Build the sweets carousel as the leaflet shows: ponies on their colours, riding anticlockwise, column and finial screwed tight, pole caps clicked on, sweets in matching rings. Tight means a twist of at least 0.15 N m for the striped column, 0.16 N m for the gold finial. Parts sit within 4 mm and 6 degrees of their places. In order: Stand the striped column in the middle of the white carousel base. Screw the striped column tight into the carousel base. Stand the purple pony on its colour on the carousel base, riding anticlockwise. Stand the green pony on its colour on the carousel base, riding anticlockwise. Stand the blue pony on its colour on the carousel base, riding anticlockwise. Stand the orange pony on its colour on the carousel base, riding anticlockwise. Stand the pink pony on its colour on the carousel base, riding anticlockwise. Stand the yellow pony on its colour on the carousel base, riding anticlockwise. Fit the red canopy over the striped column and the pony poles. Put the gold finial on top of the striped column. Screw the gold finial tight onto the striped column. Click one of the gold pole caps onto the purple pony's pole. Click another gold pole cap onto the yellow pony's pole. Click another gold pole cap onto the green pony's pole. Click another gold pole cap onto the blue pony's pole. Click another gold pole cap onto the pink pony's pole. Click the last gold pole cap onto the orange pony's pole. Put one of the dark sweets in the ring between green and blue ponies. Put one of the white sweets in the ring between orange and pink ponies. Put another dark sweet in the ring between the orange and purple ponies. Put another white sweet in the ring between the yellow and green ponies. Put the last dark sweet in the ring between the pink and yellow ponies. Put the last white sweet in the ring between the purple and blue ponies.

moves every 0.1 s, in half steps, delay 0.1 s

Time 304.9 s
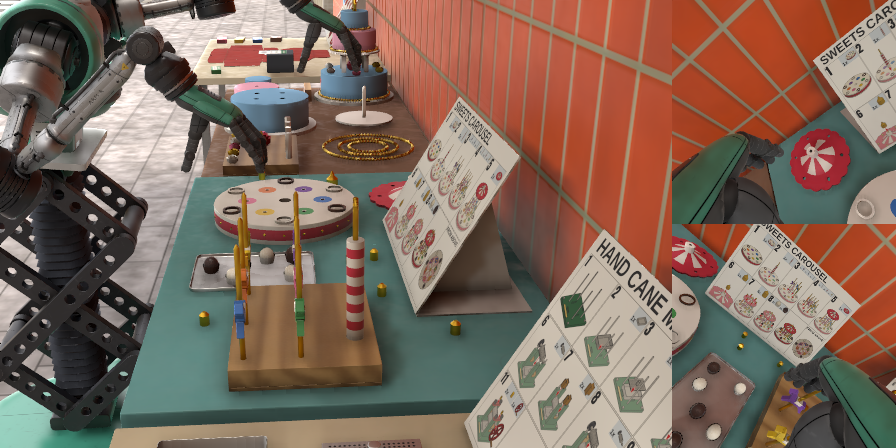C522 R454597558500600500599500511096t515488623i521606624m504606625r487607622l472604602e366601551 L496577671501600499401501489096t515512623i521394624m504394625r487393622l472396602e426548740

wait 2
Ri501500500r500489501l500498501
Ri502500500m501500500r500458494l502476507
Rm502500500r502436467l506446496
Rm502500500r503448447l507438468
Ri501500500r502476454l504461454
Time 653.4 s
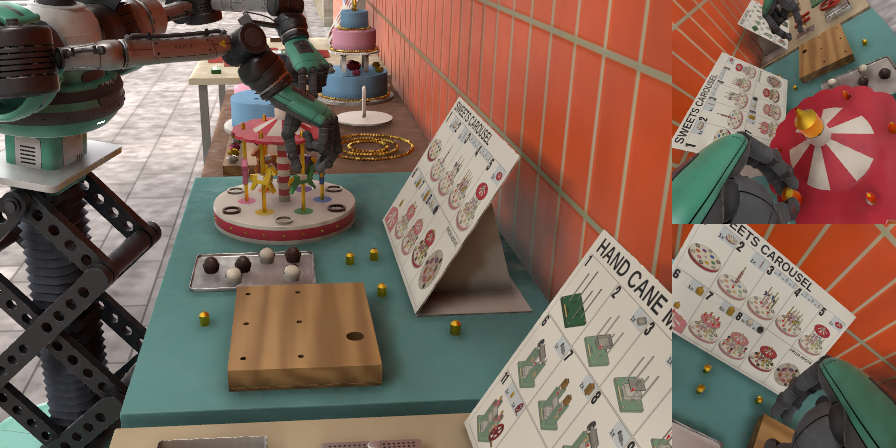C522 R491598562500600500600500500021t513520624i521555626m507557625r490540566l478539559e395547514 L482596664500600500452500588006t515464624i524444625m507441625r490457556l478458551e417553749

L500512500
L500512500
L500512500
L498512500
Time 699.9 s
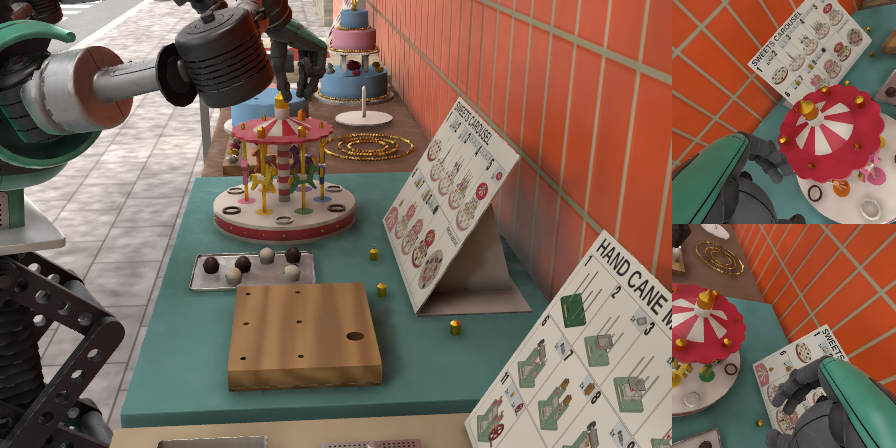C522 R483574587500600500569500573021t515529624i524565626m506565625r490540566l479539560e468541484 L452581670500600500404500526040t515481624i524426625m506426625r490460566l479461560e344544673

R500500500500500500500 L572460425
L572462425e575470474
L569476427e570472471
L562492434
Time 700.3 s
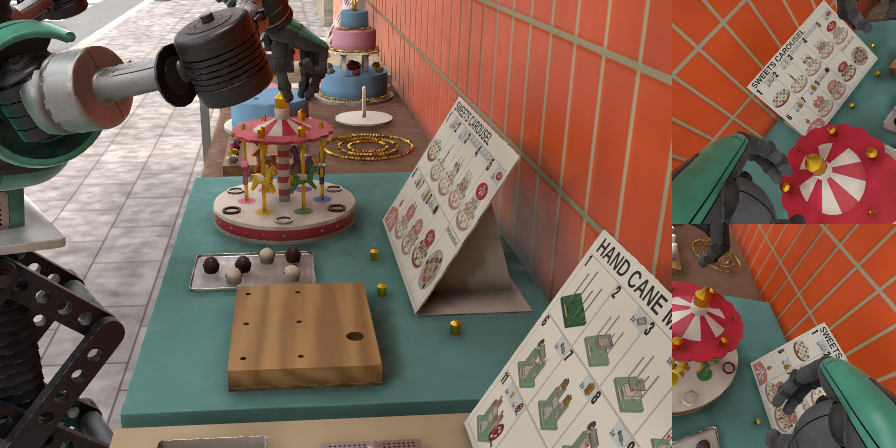C522 R483574587500600500569500572021t515529624i524565626m506565625r490540566l479539560e468541484 L466573654500600500404500526040t515481624i524426625m506426625r490460566l479461560e359538669

L542512457
L519524482
L503522497
hold
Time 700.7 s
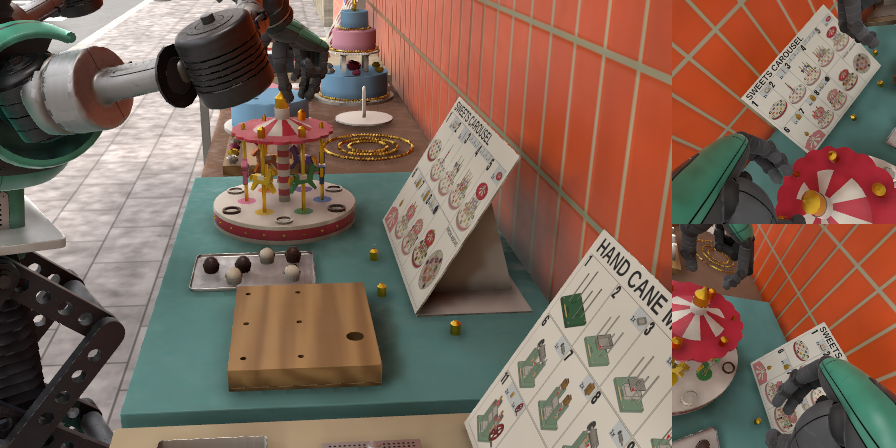C522 R484574586500600500569500572021t515529624i524565626m506565625r490540566l479539560e468541484 L474576647500600500404500526040t515481624i524425625m506425625r490460566l479461560e368537665

hold
hold
hold
L497514497t500499500i500499500
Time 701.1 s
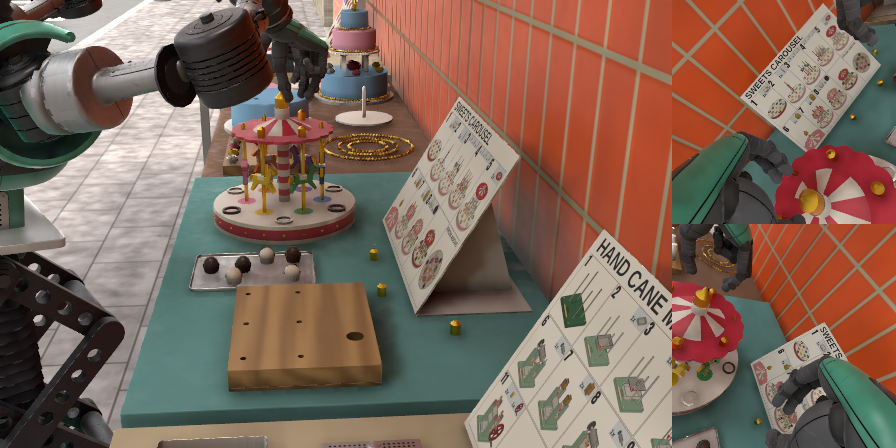C522 R483574587500600500569500572021t515529624i524565626m506565625r490540566l479539560e468541484 L473576647500600500404500526040t515481624i524425625m506425625r490460566l479461560e367537666

L493532496t501490499i500503500m500503500r500500499l500500499
L493546496t500498500i500501500m500501500r499500500l500500499
L494546497t500493499i500503500m500503500r500500499
L499540499t501484496i499509499m500509498r500500498l500499498e497508503
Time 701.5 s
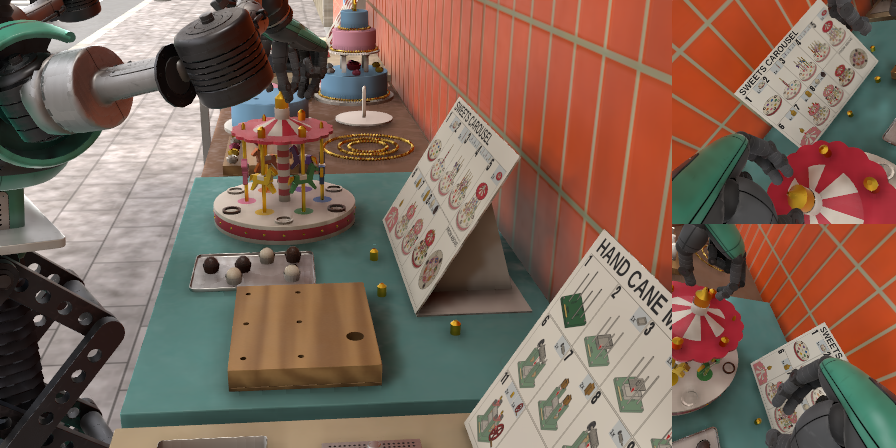C522 R483574587500600500569500572021t515529624i524565626m506565625r490540566l479539560e468541484 L473582646500600500404500526033t516475624i524427625m506427625r490460566l479461559e366539667

L499530499t500499500i500501500m500501500r500500501l500500501
L500516500t499506502m500499501r500500501
L500508500t499510502i501496501m500496502l500500501
Lm500498501
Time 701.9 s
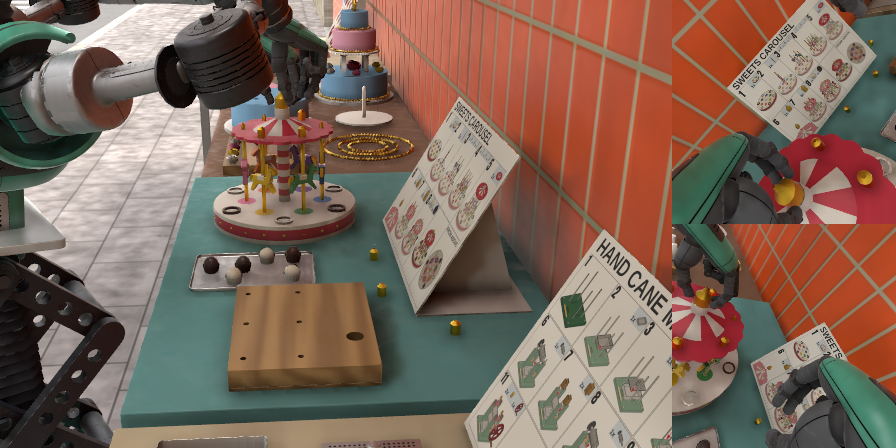C522 R483574587500600500569500572021t515529624i524565626m506565625r490540566l479539560e468541484 L472588646500600500404500526028t515473624i523430625m506430625r490460566l478461559e366541667

Lt500502500
Li500501500
Lt500493500i500506500m500506500
Lt500494500
Li500506500
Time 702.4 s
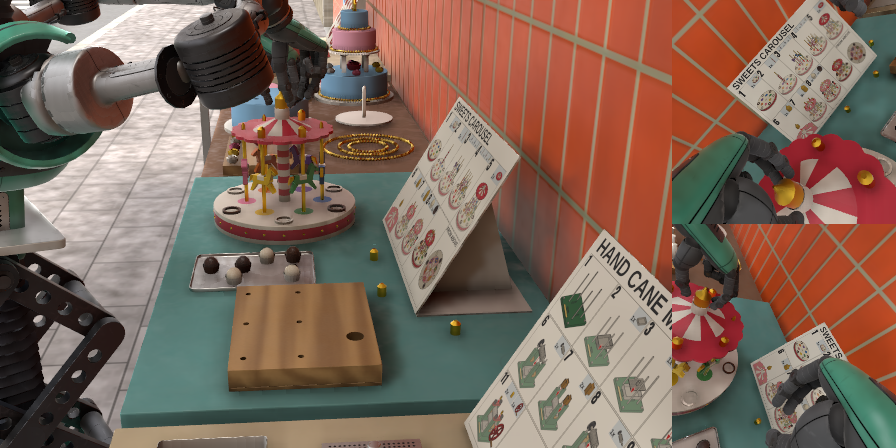C522 R483574587500600500569500572021t515529624i524565626m506565625r490540566l479539560e468541484 L472588646500600500404500526030t515476625i524431626m506431626r490460566l478461559e366541667

Lt500495500i500506500m500506500
Lt500496500i500504500m500506500
Lt500495500i499501500m500501500
Lt501494498i499505498m500504498
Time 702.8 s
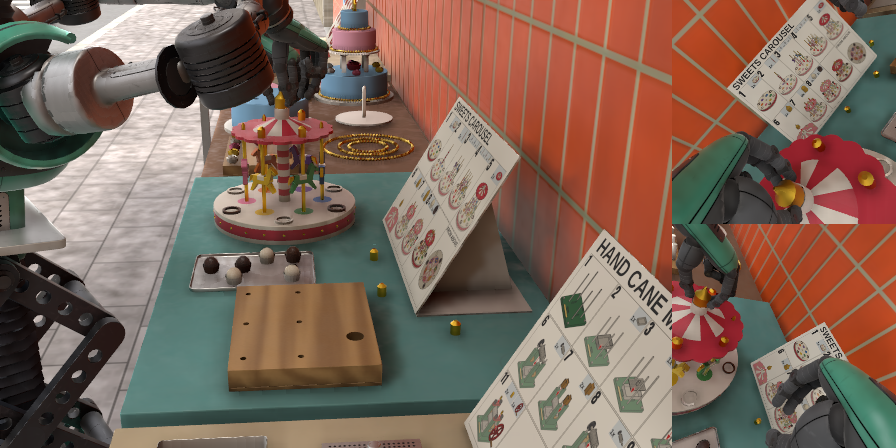C522 R484574587500600500569500572021t515529624i524565626m506565625r490540566l479539560e468541484 L473588646500600500404500526022t515471625i524434626m506435626r490460566l478461559e366541667

Lt502481493i498512496m500510495r500500497l501500498
Lt504470488i498518494m499516493
Lt504468486i497519493m499517492r500500497l501499497
Lr500500497
Lr500500497l501500498
Lr500500497l500500498
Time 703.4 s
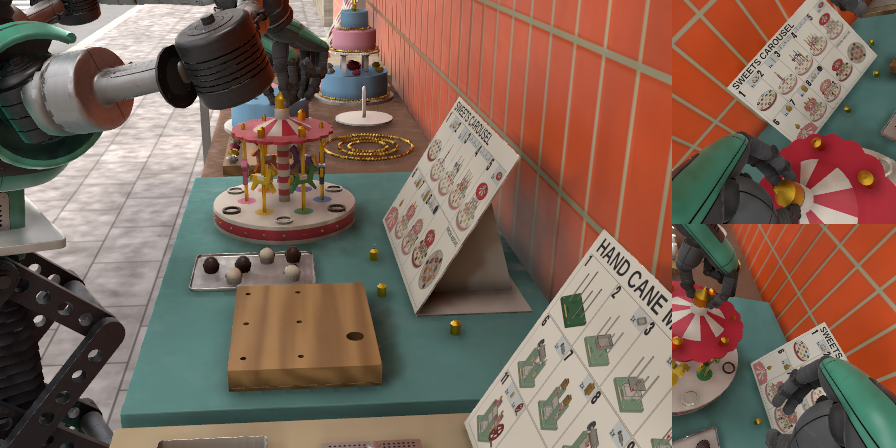C522 R484574587500600500569500572021t515529624i524565626m506565625r490540566l479539560e468541484 L473588646500600500404500526018t515469624i524436625m506437625r490460563l479460556e366541667

Lr500500497l500500498
hold
Lr500499497l500499498
hold
L497498500
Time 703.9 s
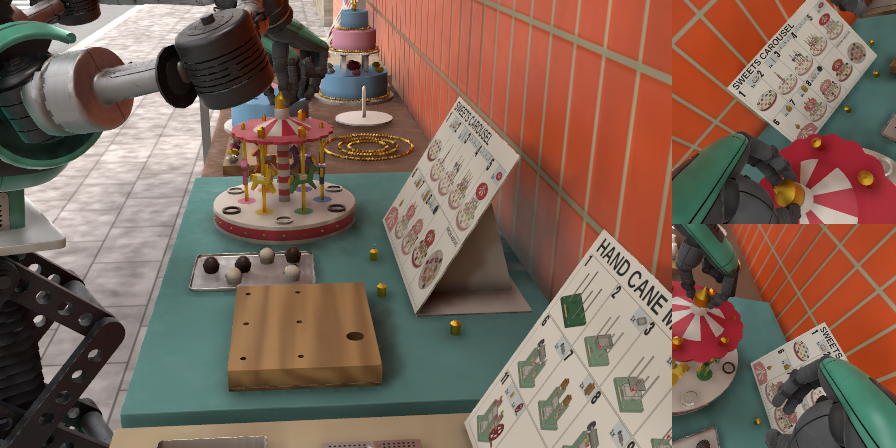C522 R484574587500600500569500572021t515529624i524565626m506565625r490540566l479539560e468541484 L473588646500600500404500526018t515469624i524436625m506436625r490460558l478459553e366541667

Lr500499499l500499498
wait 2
L497496500501504501500r499499499
L500496500500510500500
L500498500500512500500
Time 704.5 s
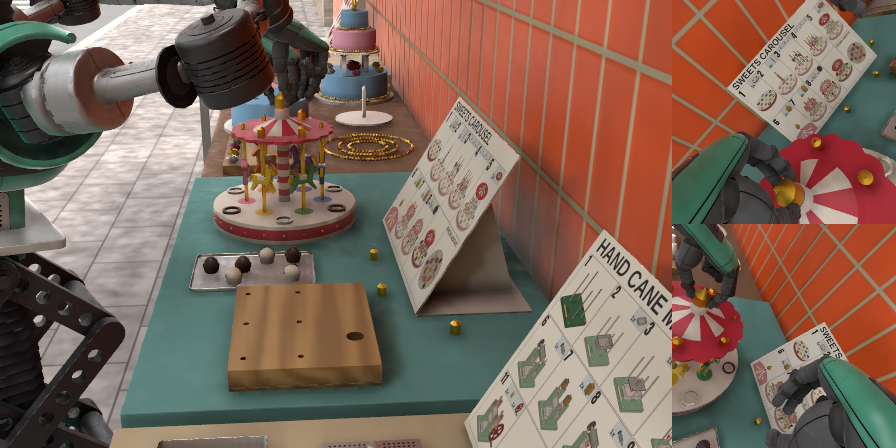C522 R484574587500600500569500572021t515529624i524565626m506565625r490540566l479539560e468541484 L472588646500600500404500527018t515469624i524435625m506436625r490458557l478458551e366541667

L497498500500512500500
L499496499500512500500
L499496499500512500500
L499496499500512500500
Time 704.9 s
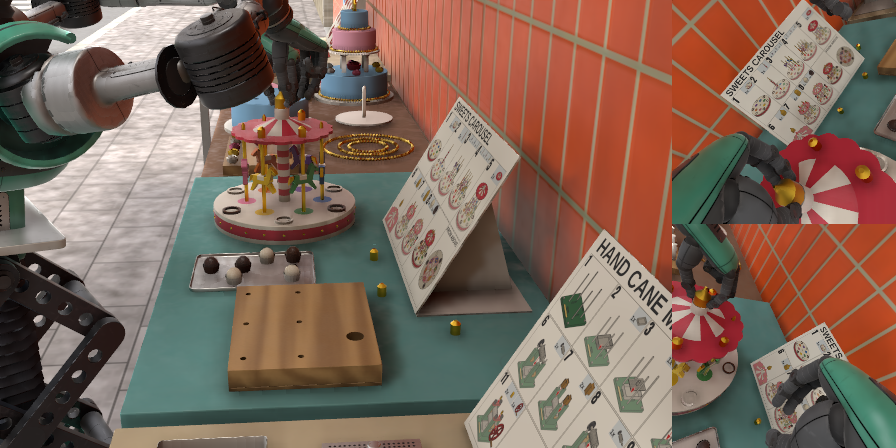C522 R484574587500600500569500572021t515529624i524565626m506565625r490540566l479539560e468541484 L473588646500600500406500535018t516469624i524435625m506437625r490458556l478458551e367543667

L499496499500512500500t501469487i497520493r500499500
hold
L499498499500500500500
hold
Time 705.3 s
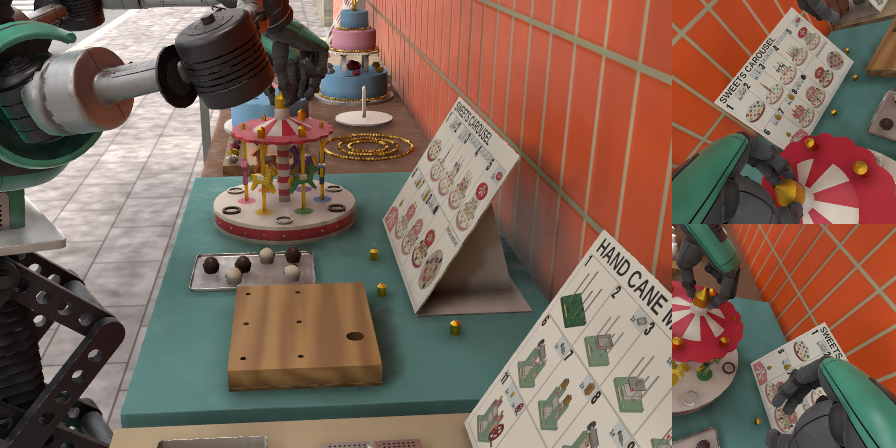C522 R484574587500600500569500572021t515529624i524565626m506565625r490540566l479539560e468541484 L473588646501600500409501541018t517469624i524435626m506437625r490457556l478458551e368544667

Lt499469486m500515493
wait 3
L499498499501504501500
L499498499501508501500
Lt498469486
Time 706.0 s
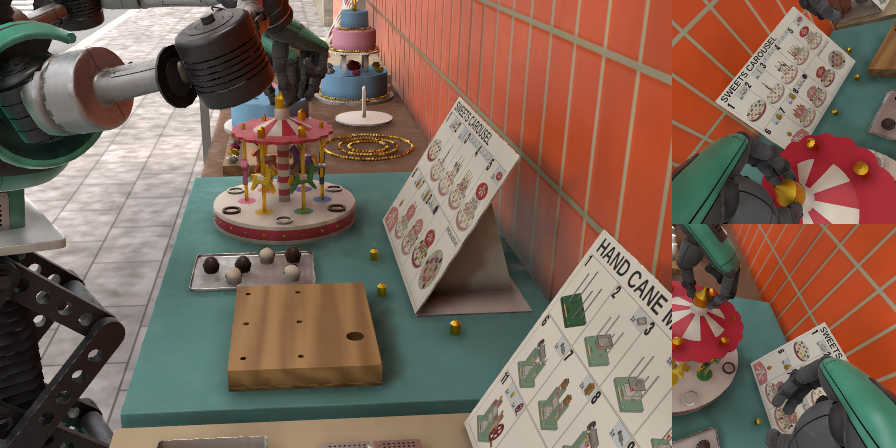C522 R484574587500600500569500572021t515529624i524565626m506565625r490540566l479539560e468541484 L473588646501600500409500540018t517469624i524435626m506437625r490457556l478458551e368544667

hold
hold
hold
R508518500500492500500t500497500i500503500m500503500 Lt497476491i498515495m500511495
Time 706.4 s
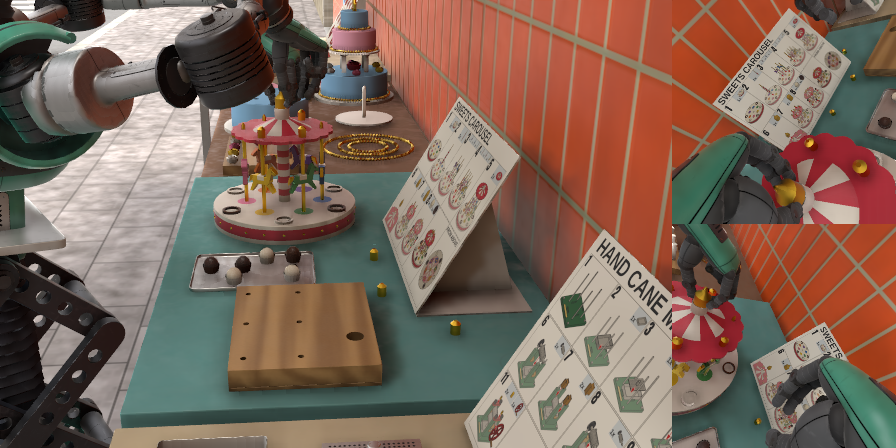C522 R484574587500600500569500572021t515529624i524565626m506565625r490540566l479539560e468541484 L473588646500600500410500543018t517469624i524435626m506437625r490457556l478458551e368544667

R518538502500482500500t500492500i500508500m500509500 Lt499492498i500505499m500504499
R533562502500474500500t500492500i500508500 L499496499t500501500i500499500m500499500
R538572502500468500500t500494500i500506500 L499492499t500501500i500499500
R542582503500464500500 L499476499t500501500i500498500m500498500
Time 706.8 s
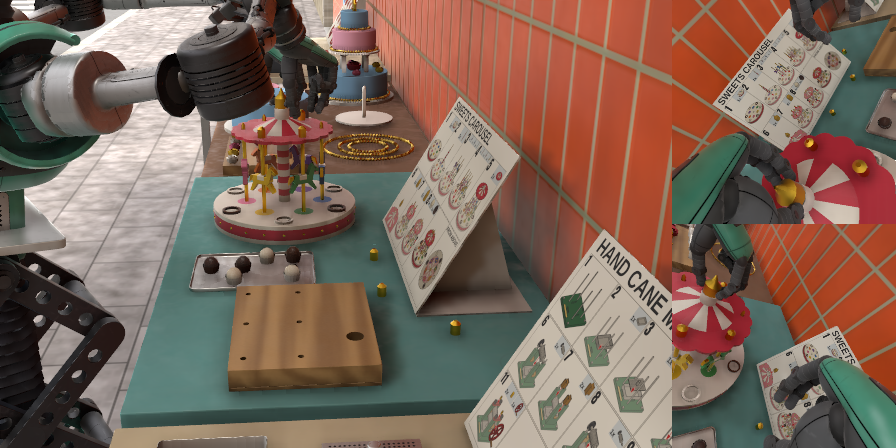C522 R488583587500600500559500581036t515521624i524572626m506573625r490540566l479539560e469545483 L473588646500600501410500543021t518471624i524433626m506436626r490457556l478458551e368544667

R542582503501462499500 L499454501t500502500i500498500m500498500
R542582503501464499500e504526501 L496430507500498500500t499505499i500495499m500495499r500501501l500501501
R541580505501464499500 L487424518500496500500t498506499m500495499r500500503
R541582505501464499500 L465450548499492501500t498504500i500498500r500501504l501502505e466480508
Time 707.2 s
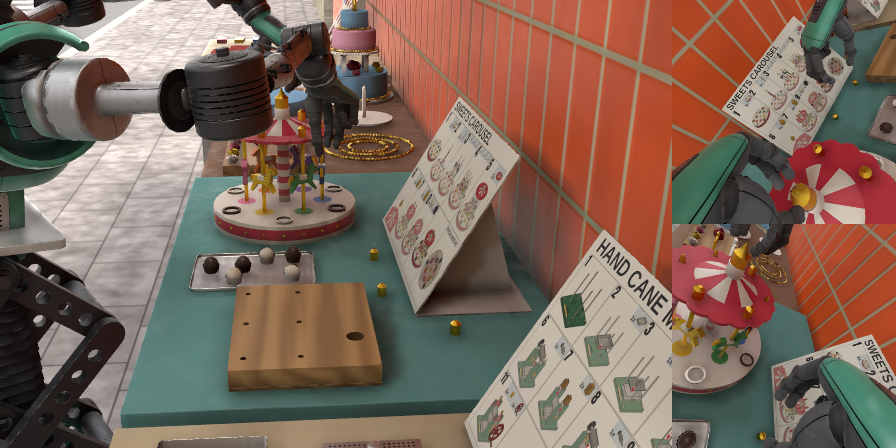C522 R496599588500600500536500593039t515520624i524574626m506574625r490540566l479539560e470551482 L472578647500600500409500542029t517474624i524430625m506432625r490458557l478459551e368542667

R541582505501462499500 L445488578499488501500r500501503l501501503
R542582506500464500500 L432518597500486500500r500503504l501501506
R542582506500464500500 L431528598500488500500r500502504
R544582505501464499500 L432528597500488500500l500501504e433522520
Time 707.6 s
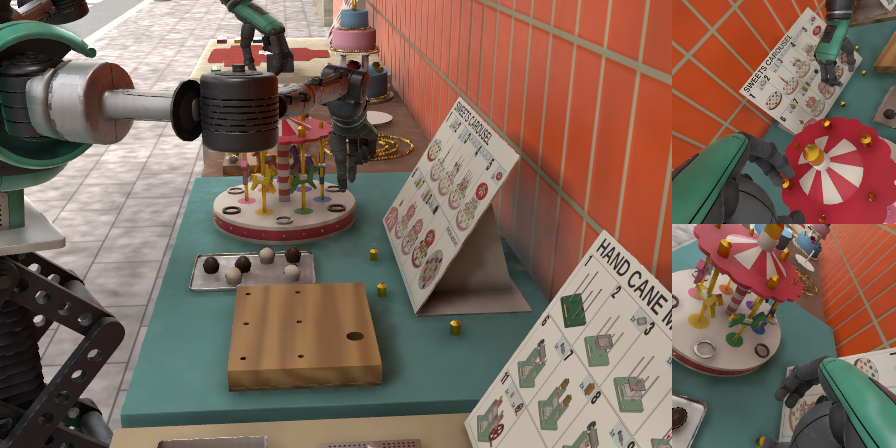C522 R504614589500600500515500599039t515520624i524574626m506574625r490540566l479539560e472557487 L463576660500600500407500536034t516477624i524429626m506429625r490459561l479460555e359541670

R542582503501462499500 L434528595499488501500r500500502l500500502e436518515
R542580503501462499500 L432528594500488500500r500500502l500500501e442516512
R540574503501466499500 L432530597501488501500
R531558503501474499500 L434528595501488501500
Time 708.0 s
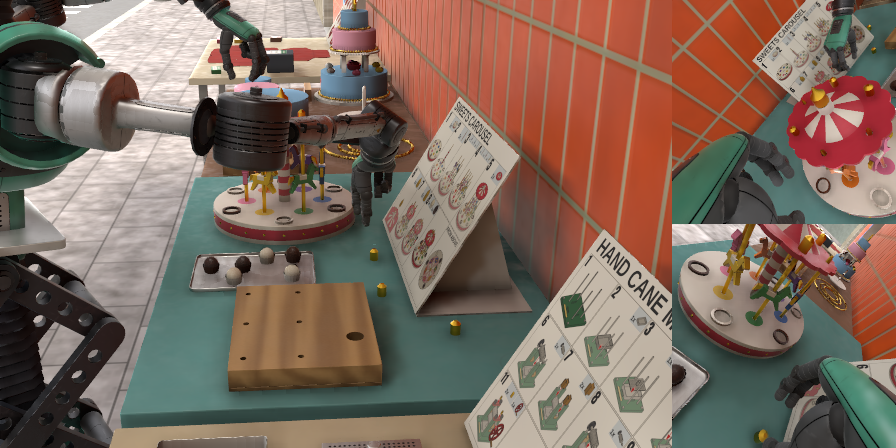C522 R513632590499600500486500599039t515520624i524574626m506574625r490540566l479539560e474566497 L448582682501600500404501527033t516477624i524429626m506429625r490460565l478461559e345545673

R520540503500482497500 L438526588499488501500
R510520502500490497500 L450520569500490500500
R503506500 L467512546
L484504521
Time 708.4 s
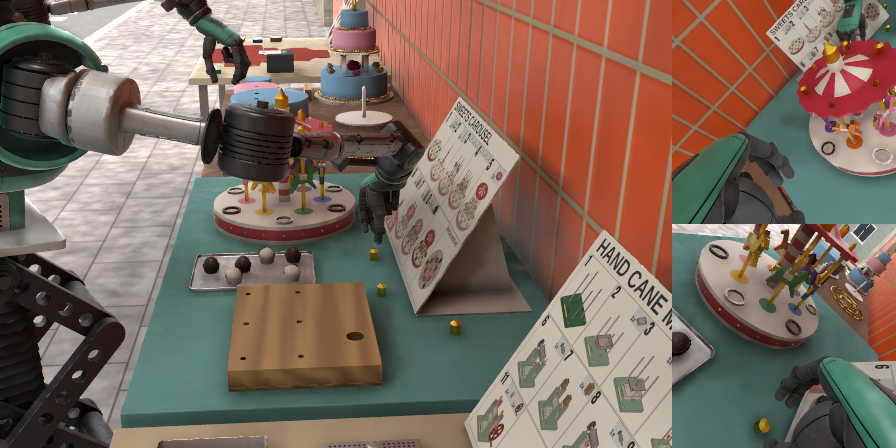C522 R517640590500600501475499597039t515520624i524574626m506574625r490540566l479539560e474572505 L437587698500600500402500520033t516477624i524429626m506429625r490460565l478461559e337549674

R500500497500500500500
hold
hold
L500500500
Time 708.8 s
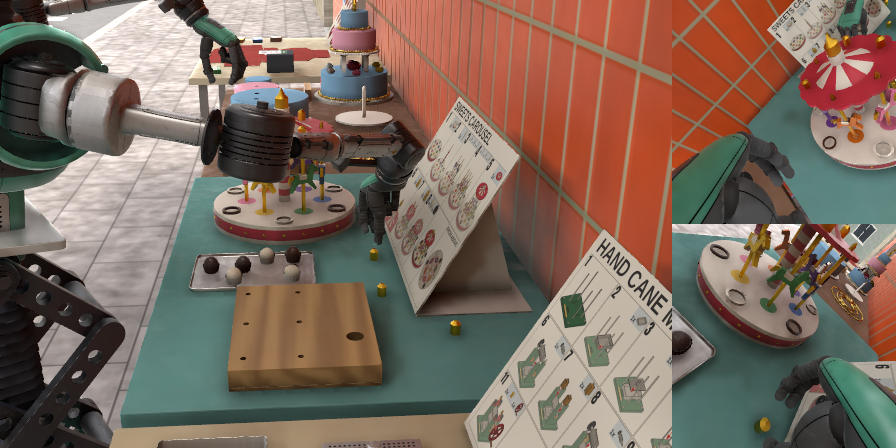C522 R517640590500600501475499597039t515520624i524574626m506574625r490540566l479539560e474572505 L436588700500600500402500520033t516477624i524429626m506429625r490460565l478461559e336550674

R500510500t500506500i500494500m500495500
R503532500e498508516
R503548500i500494500
R501548501t500505500i500494500m500495500
R500536500t500504500i500494500m500495500
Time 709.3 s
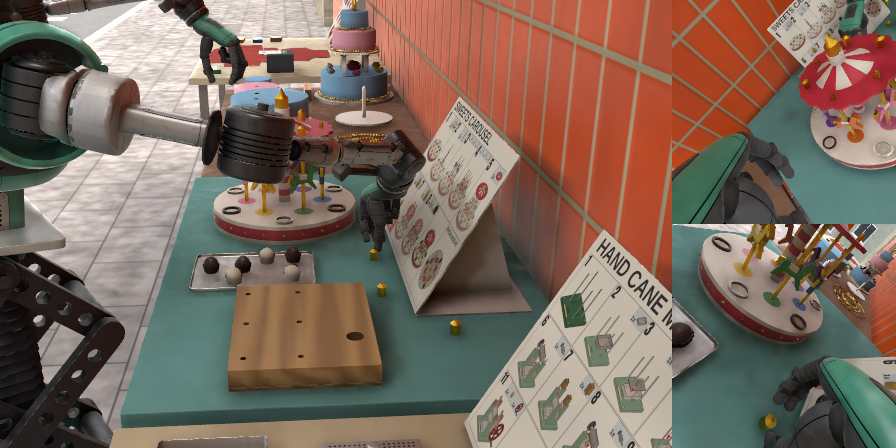C522 R517645590500600501475499597028t515525624i524568626m506569625r490540566l479539560e474574507 L436587700500600500402500520033t516477624i524429626m506429625r490460565l478461559e336549674

R499516501t500504500i500494500
R500502500t500504500i500494500m500495500
Rt500504500i500494500m500495500
Rt500504500i500494500m500495500
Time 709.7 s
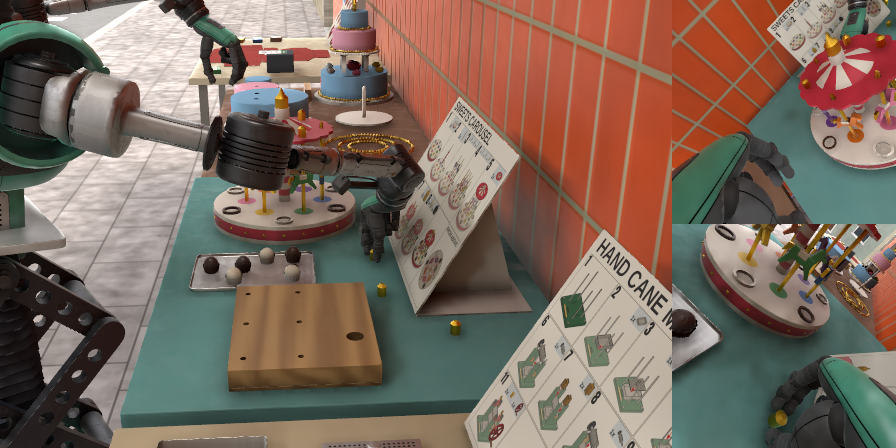C522 R517650590500600501475499597019t515529624i524562626m506565625r490540566l479539560e473576509 L436588700500600500402500520033t516477624i524429626m506429625r490460565l478461559e336550674

Rt500505500i500493500m500495500
Rt500505500i500493499m500495500
Rt500501500i499497499m500499500
Rt501511496i498495497m500496497r500500499l500500499
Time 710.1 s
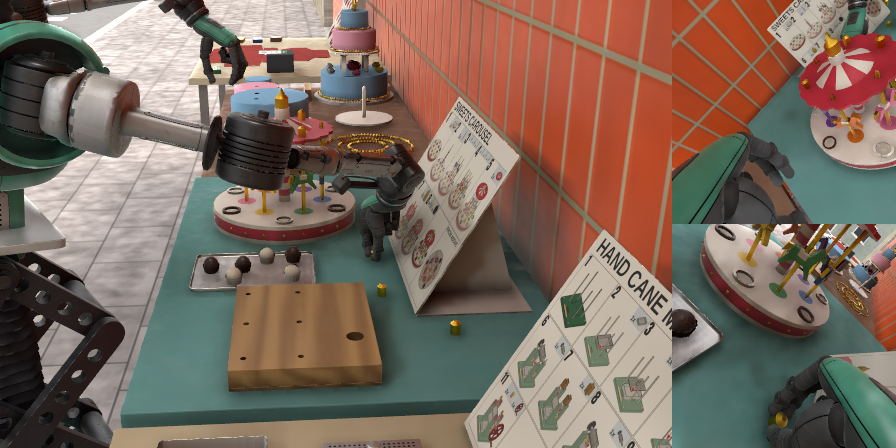C522 R517650590500600501475499597010t515533625i524556626m506559626r490540566l479539560e473576509 L436588700500600500402500520033t516477624i524429626m506429625r490460565l478461559e336550674

R500496500t502521492i497492496m499492495r500500497l501500497
R500482500t503527489i497488495m499489495
R500460500t503525490m499489495r500500497
R496430504500504500500t502524490r500500497l501500497
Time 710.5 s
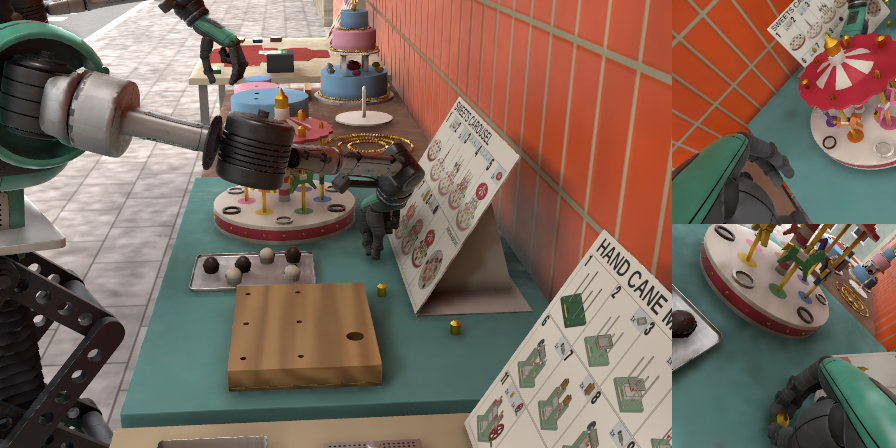C522 R517649590500600501475500597006t515535624i523554625m506558625r490540564l479539558e473576508 L436588700500600500402500520033t516477624i524429626m506429625r490460565l478461559e336550674

R491410511500508500500t501520492i498490496
R485400528500512500500t501515494i499492497m500491496r500500497e507450485
R480402545499512501500t501517494m500490496r500500497l500500498e507450504
R471410562499512501500l500500498e507454521
